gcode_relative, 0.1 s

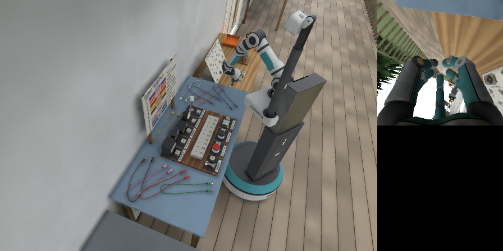R 541 -84 882, 3 -76 -65, 96 -16 23, 27, tips 0 -21 147, 21 -7 147, 13 17 147, -13 18 146, -21 -7 147. Base. Camera -715 1232 2196, 56 -35 -76, -49 -87 4

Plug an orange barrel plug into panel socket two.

G91 G1 X-0.2 Y0.4 Z0.1
M100 (base) -0.1 0.5 0.0
